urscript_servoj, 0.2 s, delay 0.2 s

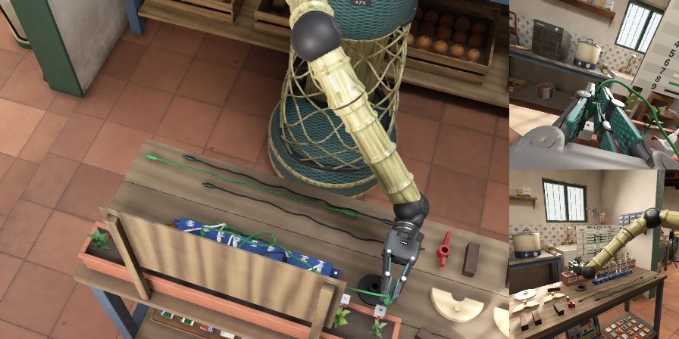R joints 104 -11 36 70 27 70 135, 1026 159 975, 99 -15 -3, -15 -99 0, 11. Torso joints 642. Base. Camera 1556 -59 2308, -51 -10 -85, -18 98 0
servoj([1.8237, -0.1936, 0.6337, 1.2172, 0.4757, 1.2241, 2.3549])
rq_move(230)
set_torso([0.642])
set_base([0.000, 0.000, 0.0000])

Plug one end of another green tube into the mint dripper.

servoj([1.8051, -0.1921, 0.6287, 1.1845, 0.4668, 1.2011, 2.3522])
rq_move(242)
